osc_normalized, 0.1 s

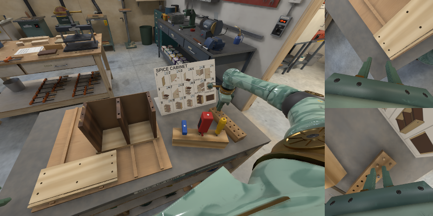R 397 -602 949, 0 -1 -100, 73 -69 1, 18. L 428 359 1011, 40 0 -92, -84 -41 -36, 40. Base. Head -30 45. Camera 106 -41 1478, 61 -35 -71, -50 -87 0

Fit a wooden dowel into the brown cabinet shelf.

[0.003, 0.006, -0.044, 0.000, 0.000, 0.000, 0.67, 0.000, 0.000, 0.000, 0.000, 0.000, 0.000, 0.27, 0.000, 0.000, 0.000, 0.000, 0.000]
